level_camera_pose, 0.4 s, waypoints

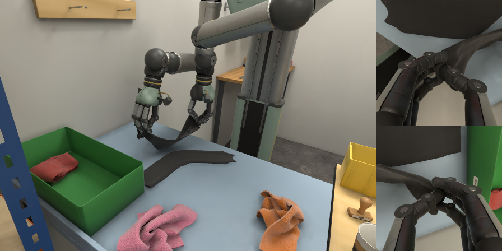R -131 370 718, -14 96 -22, -59 -26 -76, 0, tips 0 -3 142, 23 -2 143, 0 13 148, -23 -1 143. L 67 375 824, -1 100 0, -100 -1 -4, 0, tips 0 8 143, 23 3 143, 0 -10 148, -23 2 144. Base. Camera 506, 2 44 90, 100 -5 0
R467592429486596478441474424000t500500500i500500500m500500500r500500500 L517594456499600500400499496000t500500500i500500500m500500500r500500500 B500500500

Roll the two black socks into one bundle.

R467593430486596478441474424001t500509495m500486495r500501500 L516594456500600500400500496000t500490496m500514495r500501500
